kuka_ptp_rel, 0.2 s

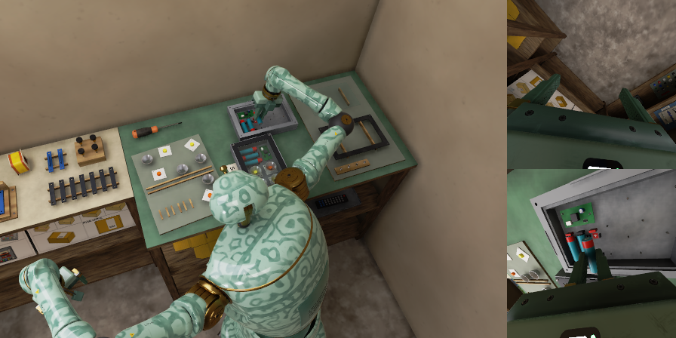R joints 91 99 -52 104 148 -113 -98, 462 -493 867, 17 25 -95, -56 -77 -31, 17. L joints 7 126 11 99 152 -92 42, 525 439 880, -1 -1 -100, -1 100 -1, 110. Torso joints 89. Base. Camera -64 423 2138, 27 -46 -85, -82 -57 5

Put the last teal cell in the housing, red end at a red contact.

R: PTP_REL {A1 1.24, A2 3.69, A3 -4.45, A4 4.70, A5 -7.09, A6 10.23, A7 -6.12}
R: GRIP(8.9)
L: PTP_REL {A1 0.08, A2 -0.01, A3 -0.03, A4 0.06, A5 0.00, A6 -0.01, A7 0.03}
